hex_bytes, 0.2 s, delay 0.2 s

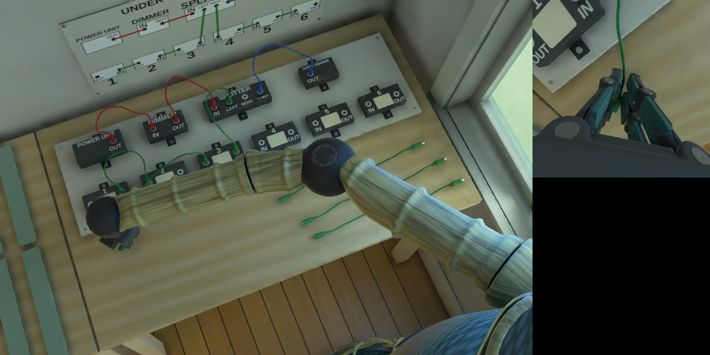R -336 1520 419, -2 100 9, 86 6 -50, 11. Camera 1571, 0 94 35, 100 0 0

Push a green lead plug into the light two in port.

97D8607A29D5A4A636FF6
